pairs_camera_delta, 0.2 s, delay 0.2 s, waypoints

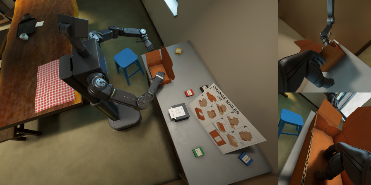R 196 -137 1269, 14 42 90, 20 -90 39, 50, tips 13 8 104, 17 71 105, 3 71 105, -11 71 102, -23 73 92. L 111 -412 1344, 41 74 54, -21 -50 84, 50, tips 13 -8 104, 18 -71 105, 3 -70 105, -10 -72 102, -23 -73 92. Base. Camera 1119, -14 -42 -89

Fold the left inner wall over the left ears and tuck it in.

R: position x=+2 y=+6 z=+8 rotation rx=-0.4 ry=+0.0 rz=-0.1 grip=+3 thumb thumb_x=-1 thumb_y=+1 thumb_z=+1 index index_x=+0 index_y=+0 index_z=+0 middle middle_x=+0 middle_y=+4 middle_z=+1 ring ring_x=+0 ring_y=+0 ring_z=+0 little little_x=+0 little_y=+0 little_z=+0 | L: position x=+7 y=+27 z=-36 rotation rx=+1.4 ry=-1.9 rz=+5.0 grip=+1 thumb thumb_x=+0 thumb_y=-1 thumb_z=-1 index index_x=+1 index_y=+0 index_z=+0 middle middle_x=+0 middle_y=+0 middle_z=-1 ring ring_x=+0 ring_y=+0 ring_z=+0 little little_x=+0 little_y=-1 little_z=+0 | base forward=+0 left=+0 turn_left=+0.0
